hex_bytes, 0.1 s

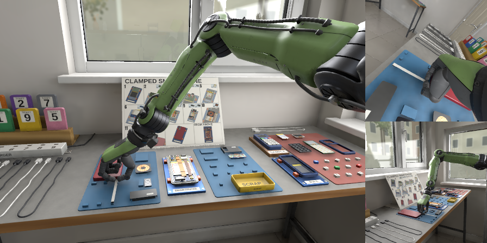R -189 371 532, -6 100 -1, -99 -6 -12, 0, tips 18 36 106, 19 54 108, 6 43 70, -10 41 61. Base. Camera 375, 1 32 95, 100 -2 0

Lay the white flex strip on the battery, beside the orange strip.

800800800800800800FFF800800800800800800800800800800800800800800800
